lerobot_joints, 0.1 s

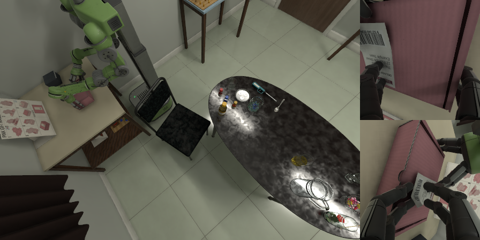R joints -9 -54 56 113 35 -79 6, 452 -89 104, 70 31 -64, 58 28 77, 17, tips 18 -19 147, 18 14 145, -18 15 145, -18 -17 147. L joints -14 -3 75 33 61 -120 -33, 540 -6 60, 3 -36 -93, 4 93 -36, 126, tips 19 74 147, 18 -76 145, -18 -76 146, -18 73 147. Torso joints 629. Base. Camera 97 1104 1092, -12 -34 -93, -78 61 -13
{"right_j1.pos": -8.5, "right_j2.pos": -53.8, "right_j3.pos": 56.0, "right_j4.pos": 112.7, "right_j5.pos": 35.3, "right_j6.pos": -78.5, "right_j7.pos": 5.6, "right_grip.pos": 14, "right_thumb_x.pos": 18.1, "right_thumb_y.pos": -19.1, "right_thumb_z.pos": 146.8, "right_index_x.pos": 18.4, "right_index_y.pos": 14.2, "right_index_z.pos": 145.2, "right_middle_x.pos": -18.4, "right_middle_y.pos": 14.6, "right_middle_z.pos": 145.2, "right_ring_x.pos": -18.4, "right_ring_y.pos": -17.0, "right_ring_z.pos": 147.4, "left_j1.pos": -14.1, "left_j2.pos": -2.8, "left_j3.pos": 75.1, "left_j4.pos": 32.6, "left_j5.pos": 61.2, "left_j6.pos": -120.3, "left_j7.pos": -32.8, "left_grip.pos": 100, "left_thumb_x.pos": 18.8, "left_thumb_y.pos": 73.9, "left_thumb_z.pos": 147.1, "left_index_x.pos": 18.4, "left_index_y.pos": -76.3, "left_index_z.pos": 145.4, "left_middle_x.pos": -18.4, "left_middle_y.pos": -76.1, "left_middle_z.pos": 145.7, "left_ring_x.pos": -18.4, "left_ring_y.pos": 72.9, "left_ring_z.pos": 146.6, "t1.pos": 629.0, "forward.pos": 0.0, "left.pos": 0.0, "turn_left.pos": 0.0}

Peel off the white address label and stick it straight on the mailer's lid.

{"right_j1.pos": -8.7, "right_j2.pos": -54.9, "right_j3.pos": 56.1, "right_j4.pos": 113.9, "right_j5.pos": 35.0, "right_j6.pos": -79.1, "right_j7.pos": 6.2, "right_grip.pos": 14, "right_thumb_x.pos": 18.1, "right_thumb_y.pos": -19.5, "right_thumb_z.pos": 146.7, "right_index_x.pos": 18.4, "right_index_y.pos": 14.2, "right_index_z.pos": 145.6, "right_middle_x.pos": -18.4, "right_middle_y.pos": 14.5, "right_middle_z.pos": 145.7, "right_ring_x.pos": -18.4, "right_ring_y.pos": -16.4, "right_ring_z.pos": 144.6, "left_j1.pos": -15.2, "left_j2.pos": -1.9, "left_j3.pos": 73.9, "left_j4.pos": 31.9, "left_j5.pos": 58.2, "left_j6.pos": -120.1, "left_j7.pos": -31.2, "left_grip.pos": 94, "left_thumb_x.pos": 17.9, "left_thumb_y.pos": 73.2, "left_thumb_z.pos": 147.0, "left_index_x.pos": 18.4, "left_index_y.pos": -54.1, "left_index_z.pos": 152.3, "left_middle_x.pos": -18.4, "left_middle_y.pos": -61.7, "left_middle_z.pos": 151.5, "left_ring_x.pos": -18.4, "left_ring_y.pos": 73.9, "left_ring_z.pos": 146.6, "t1.pos": 628.5, "forward.pos": -0.2, "left.pos": -0.1, "turn_left.pos": 0.0}
